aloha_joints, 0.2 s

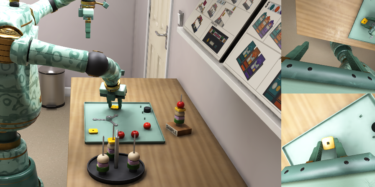R joints 88 5 -110 83 -115 48 0, 471 106 24, 15 44 -89, 95 -32 0, 35. L joints 108 75 -75 124 163 -142 108, 348 342 302, 0 0 -100, 0 -100 0, 110. Torso joints 355. Base. Camera 312 -1795 771, 13 93 -34, 99 -12 5
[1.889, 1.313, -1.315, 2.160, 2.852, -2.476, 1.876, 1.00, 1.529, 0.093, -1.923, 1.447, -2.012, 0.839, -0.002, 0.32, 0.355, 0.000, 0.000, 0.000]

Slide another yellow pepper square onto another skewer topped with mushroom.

[1.890, 1.312, -1.315, 2.160, 2.853, -2.476, 1.878, 1.00, 1.582, 0.176, -1.914, 1.542, -1.983, 0.861, -0.037, 0.23, 0.355, 0.000, 0.000, 0.000]
